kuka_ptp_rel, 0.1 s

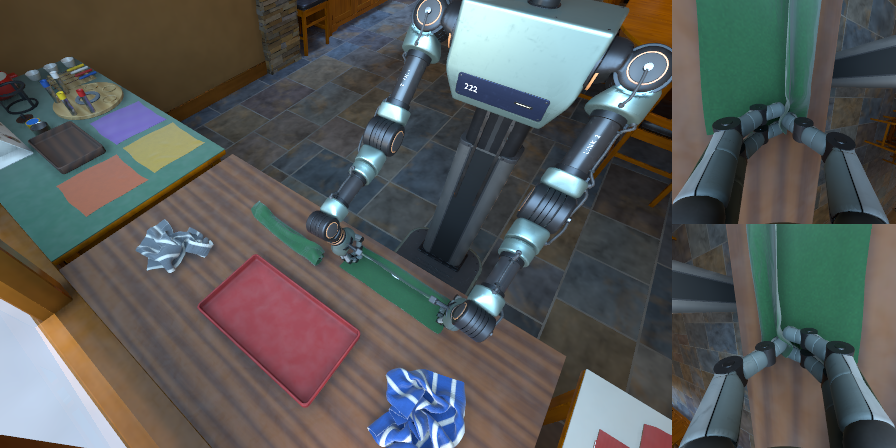R joints 35 -1 39 14 -100 4, 474 -166 803, -44 25 -87, 89 -1 -45, 0, tips 0 -5 144, 12 7 146, -12 7 146. L joints 37 -2 35 13 -98 4, 477 158 803, -44 -24 -87, -89 1 45, 0, tips 0 6 143, 12 -7 145, -12 -6 145. Torso joints 821. Base. Camera 998 148 1724, -49 -38 -78, -61 79 0

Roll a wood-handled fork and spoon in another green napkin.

R: GRIP(7.4)
R: SET_thumb({thumb_x 0.0, thumb_y -2.1, thumb_z 1.1})
R: SET_index({index_x 0.0, index_y 2.1, index_z 1.1})
R: SET_middle({middle_x 0.0, middle_y 2.1, middle_z 1.1})
L: GRIP(7.5)
L: SET_thumb({thumb_x 0.0, thumb_y 3.1, thumb_z 0.1})
L: SET_index({index_x 0.0, index_y -2.0, index_z 0.1})
L: SET_middle({middle_x 0.0, middle_y -2.0, middle_z 0.1})
